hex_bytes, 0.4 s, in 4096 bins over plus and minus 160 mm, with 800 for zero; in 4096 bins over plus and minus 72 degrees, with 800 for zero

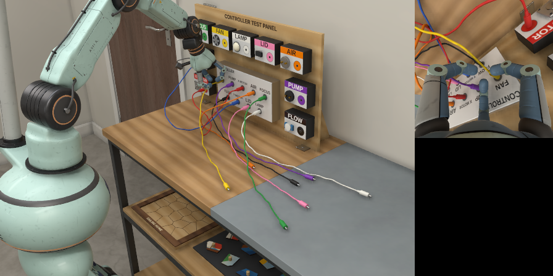R -22 677 1777, 32 92 23, 51 -37 78, 24, tips 0 -21 133, 17 10 133, -17 9 132. Base. Camera 828, -3 45 89, 100 7 0

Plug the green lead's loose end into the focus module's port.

5AA54C66F8547BC8EED788008107FA800800800800800800800800800
